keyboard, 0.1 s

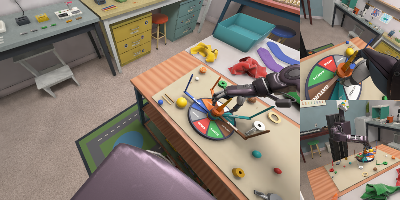R 296 403 222, -15 96 -24, -83 1 55, 56, tips 13 5 105, 20 73 105, 5 74 105, -8 34 55, -18 33 49. Base. Camera 516, 0 85 53, 100 0 0

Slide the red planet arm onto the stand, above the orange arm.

> d13 r8 w2 e2
